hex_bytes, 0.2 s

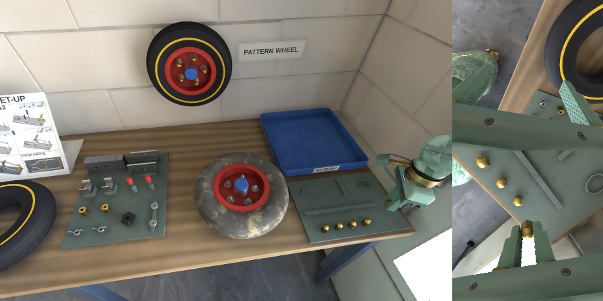R 459 547 309, 0 100 0, 34 0 94, 17. L -590 473 120, 0 100 0, -32 1 95, 96. Base. Head -9 47. Camera 674, 0 73 68, 100 0 0

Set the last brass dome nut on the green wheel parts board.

74383E9A67FE7EEC13E51800800800800800800209800800800800800
